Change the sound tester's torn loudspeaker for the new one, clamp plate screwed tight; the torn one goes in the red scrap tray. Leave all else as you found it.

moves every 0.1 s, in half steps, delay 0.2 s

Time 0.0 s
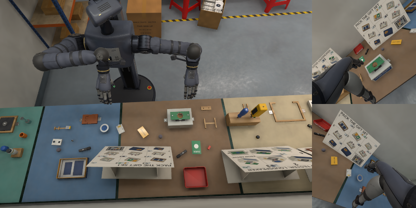C565 R430721370500600500494500400096t515488623i521606624m504606625r487607622l472604602e351682395 L537732381500600500507500600096t515512623i521394624m504394625r487393622l472396602e557738459

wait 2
Li501500500r500511501l500502501
Li502500500m501500500r500542494l502524507
Lm502500500r502564467l506554496
Li502500500r503553448l507562468
Lr502525453l504540454
Lr501504475
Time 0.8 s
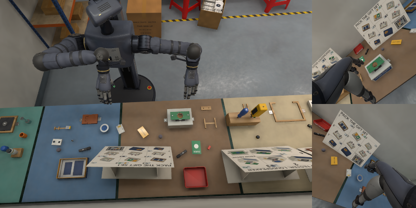C565 R430721370500600500494500400096t515488623i521606624m504606625r487607622l472604602e351682395 L537732381500600500507500600096t515512623i523395624m505394625r488435615l474421609e557738459

Ll500500485
Lr500500498l501500497
R500496500 L500496500r500500498l501500496
R500484500e500484500 L500484500l500499497e500484500
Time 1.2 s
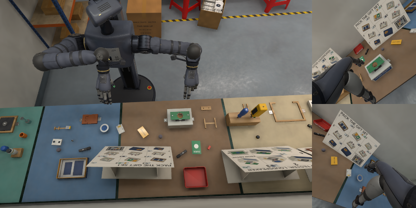C565 R430721370500600500494500400096t515488623i521606624m504606625r487607622l472604602e351682395 L537732381500600500507500600096t515512623i524395624m506394625r490460568l478461563e557738459

R500468500e500466500 L500468500l501500498e500468500
R499454501e500456500 L499454501l500500499e500456500
R499446501e500454503 L499446501e502450496
R499450501e500456503 L500450500e502454496
